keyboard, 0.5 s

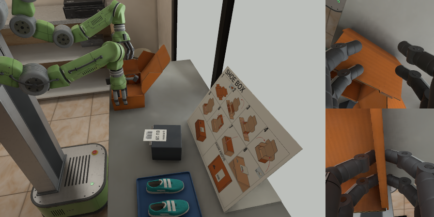R -209 610 810, 1 100 0, 10 0 -100, 3, tips 19 -7 145, 18 11 146, -18 14 144, -18 -5 145. L -233 531 1104, 5 96 -28, 74 15 66, 45, tips 19 30 147, 18 -31 147, -18 -31 147, -18 31 146. Base. Camera 658, -1 63 78, 100 2 0

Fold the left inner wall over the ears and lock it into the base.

R> x3 L> f3 s33 k1 q19 j6 x1
